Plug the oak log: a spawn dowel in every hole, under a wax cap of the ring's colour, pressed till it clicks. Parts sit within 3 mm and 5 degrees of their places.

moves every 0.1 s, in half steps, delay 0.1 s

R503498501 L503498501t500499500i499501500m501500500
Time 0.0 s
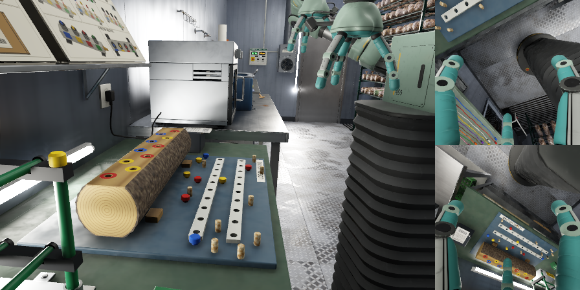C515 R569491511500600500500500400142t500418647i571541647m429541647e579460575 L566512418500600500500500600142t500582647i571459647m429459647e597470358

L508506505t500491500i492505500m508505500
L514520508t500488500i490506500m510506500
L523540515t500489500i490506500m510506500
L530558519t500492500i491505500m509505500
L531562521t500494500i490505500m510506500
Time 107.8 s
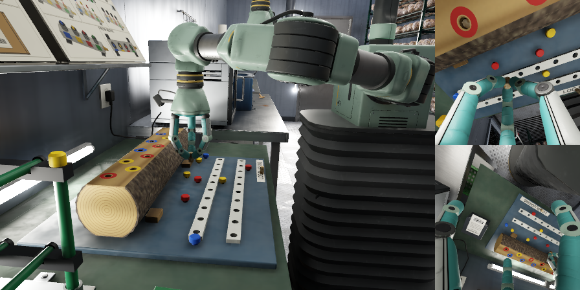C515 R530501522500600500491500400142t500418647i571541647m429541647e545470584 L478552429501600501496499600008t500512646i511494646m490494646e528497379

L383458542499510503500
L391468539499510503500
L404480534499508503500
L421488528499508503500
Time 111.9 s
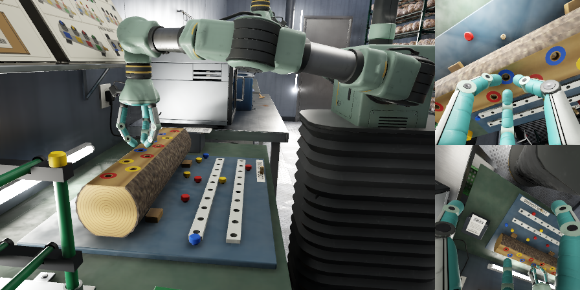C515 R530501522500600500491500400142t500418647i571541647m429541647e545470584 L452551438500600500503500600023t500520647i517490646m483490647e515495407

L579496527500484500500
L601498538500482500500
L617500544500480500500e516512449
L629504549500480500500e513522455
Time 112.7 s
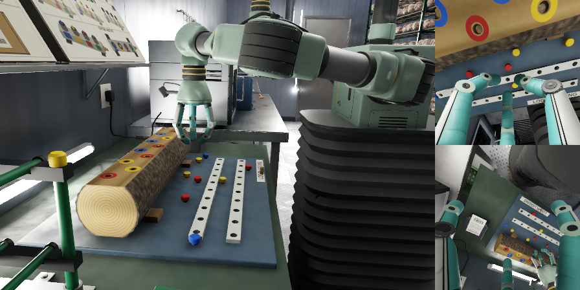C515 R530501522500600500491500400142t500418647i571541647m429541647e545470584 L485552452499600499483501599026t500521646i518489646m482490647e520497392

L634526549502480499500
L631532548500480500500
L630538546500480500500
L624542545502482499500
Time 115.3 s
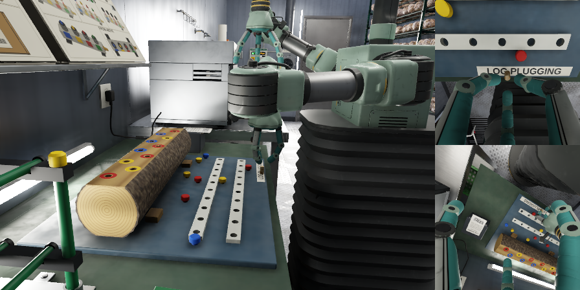C515 R530501522500600500491500400142t500418647i571541647m429541647e545470584 L531572469500600500458500591026t500521646i518489646m482490647e515517402

L502530499
L502522499
hold
hold
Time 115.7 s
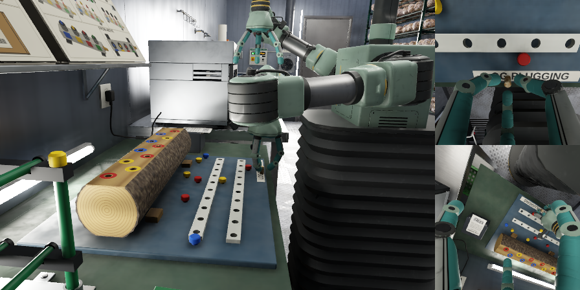C515 R530501522500600500491500400142t500418647i571541647m429541647e545470584 L531576469500600500459500591026t500521646i518489646m482490647e516520402

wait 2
Lt500495500i496502500m505503500
hold
Li496502500
Lt500495500i496503500m505503499
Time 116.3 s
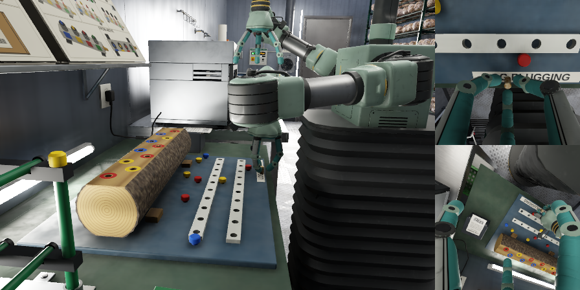C515 R530501522500600500491500400142t500418647i571541647m429541647e545470584 L531576469500600500458500591020t500518646i516491647m485491647e516520402

Lt500495500i496503500m505503499
Li496503500m505503500
Lt500495500i495502500m504502500
Lt500499499i497501499m502501499
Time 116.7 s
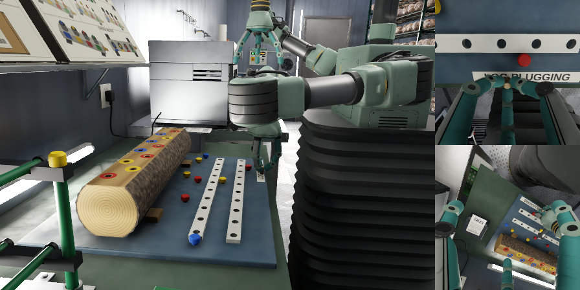C515 R530501522500600500491500400142t500418647i571541647m429541647e545470584 L531576469500600500458500591010t500513647i512493647m490494647e516520402

Lt500495497i493504496m506503496
Lt500495496i492505494m508505494
L503492501i493505495m507504495
L503480501t500495498
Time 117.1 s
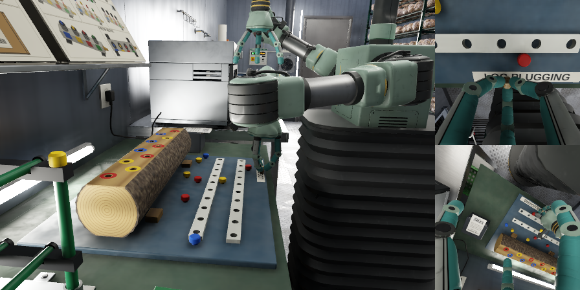C515 R530501522500600500491500400142t500418647i571541647m429541647e545470584 L531576469500600500458500591008t500512646i511494647m491495646e516520402

L497470502m506503497
L487464505500496500500
L468462512500492500500e497480502
L451460520499488498500e495480515
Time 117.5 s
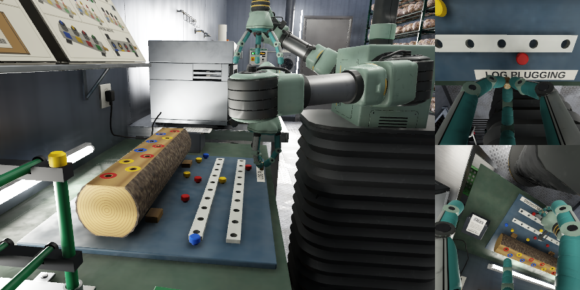C515 R530501522500600500491500400142t500418647i571541647m429541647e545470584 L530573470500600500458500591008t500512646i511494646m491495646e516518402

L429456528499486498500
L409450535499482498500
L393446540500480500500
L384444543500480500500
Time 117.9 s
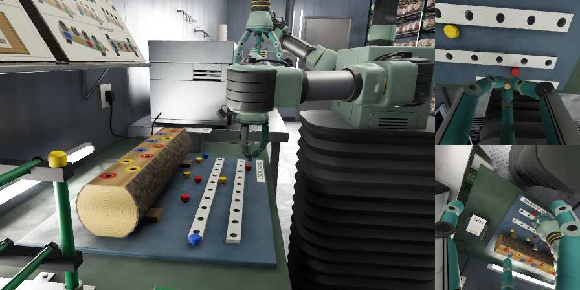C515 R530501522500600500491500400142t500418647i571541647m429541647e545470584 L518565474501600499450501587008t500512646i511494646m491495646e514512406

L382446544500480500500
L380448545500480500500
L380448545499480503500
L378450545499480503500
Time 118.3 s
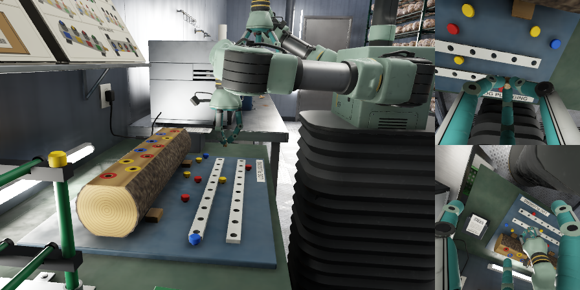C515 R530501522500600500491500400142t500418647i571541647m429541647e545470584 L499557481502600499441502581008t500512646i511494646m491495646e513504415

L379452544499478503500
L383458542502478503500
L392464538502480503500
L406472533502482503500
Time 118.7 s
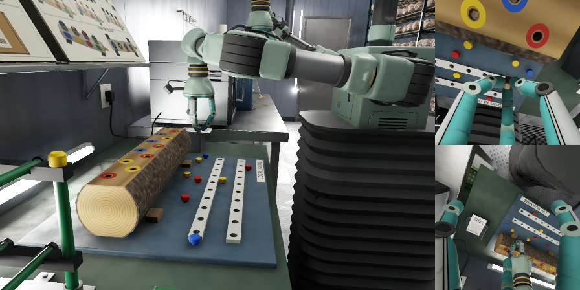C515 R530501522500600500491500400142t500418647i571541647m429541647e545470584 L481551487502600499433502574008t500512646i511494646m491495646e512498425

L423480527502486503500
L441488521502488503500
L459492513500492504500
hold
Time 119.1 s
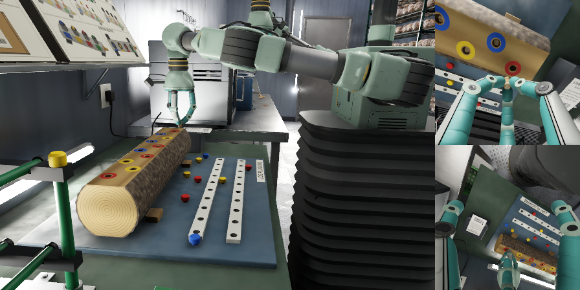C515 R530501522500600500491500400142t500418647i571541647m429541647e545470584 L467547492501600500427501568008t500512646i511494646m491495646e513495439

hold
hold
hold
hold
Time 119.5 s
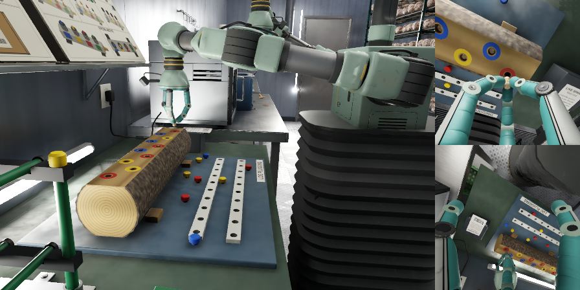C515 R530501522500600500491500400142t500418647i571541647m429541647e545470584 L464547493500600500425500566008t500512646i511494646m491495646e513495443

hold
hold
L505500497
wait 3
L504508500
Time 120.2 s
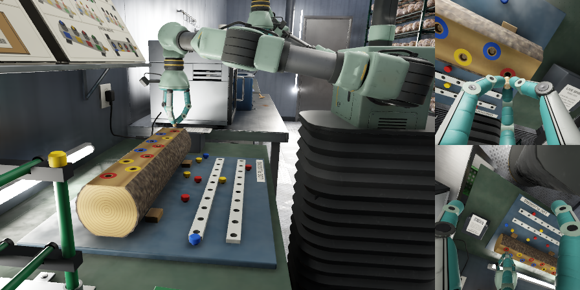C515 R530501522500600500491500400142t500418647i571541647m429541647e545470584 L464547493500600500425500566008t500512646i511494646m491495646e513495443

L504518500
L504528500
L505528497
L505522497
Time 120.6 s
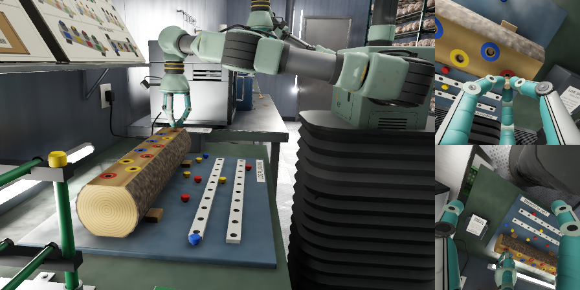C515 R530501522500600500491500400142t500418647i571541647m429541647e545470584 L464551493500600500425500566008t500512646i511494646m491495646e513498442

L503514498
L503506498
hold
hold
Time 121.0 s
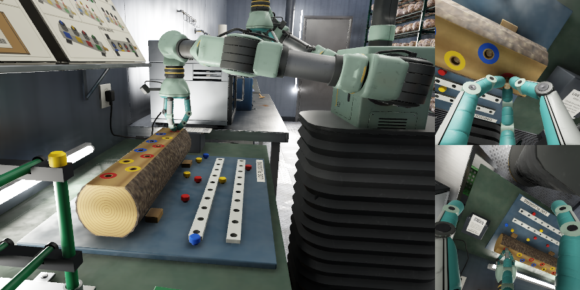C515 R530501522500600500491500400142t500418647i571541647m429541647e545470584 L464553493500600500425500566008t500512646i511494646m491495646e513499442

hold
L503498498502496499500t500497499i497502499m503502499
L503498498502494499500t500499500i499500500m501500500
L503496498500496500500t500502500i501499500m499499500
L505494497500500500500t500503500i502499500m498499500
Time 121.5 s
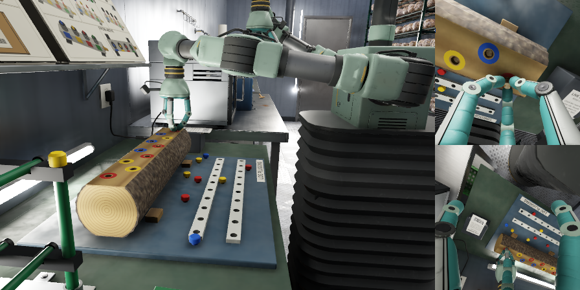C515 R530501522500600500491500400142t500418647i571541647m429541647e545470584 L464553493500600500424500565009t500513647i512493647m490494647e513499442

L504484495t500504499i503498499m496498499
L507476491501500502500t500508500i507496500m492496500
L513476478501492502500t500508500i507496500m491495500
L521482464500482504500e492504451
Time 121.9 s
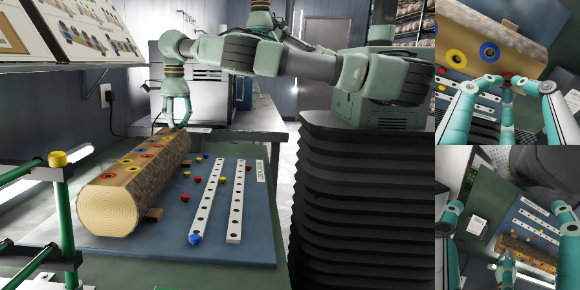C515 R530501522500600500491500400142t500418647i571541647m429541647e545470584 L464552493500600500424500565017t500517646i515492646m487493646e513498441

L532492439500474504500t500503500
L542498422501468506500
L554506398503462505500
L561516387504458507500
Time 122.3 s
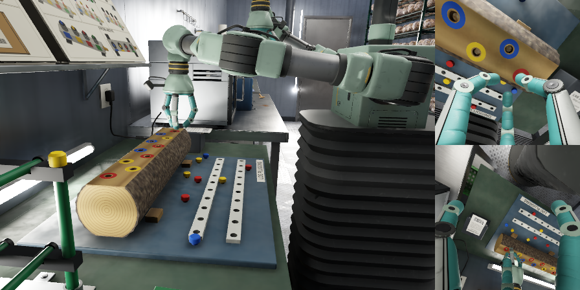C515 R530501522500600499491499400142t500418647i571541647m429541647e545470584 L468550486497600500417498556030t500523646i520489646m480489646e512499429

L562528382504458507500
L562538384504460507500
L555552393503462505500
L550560403503464505500
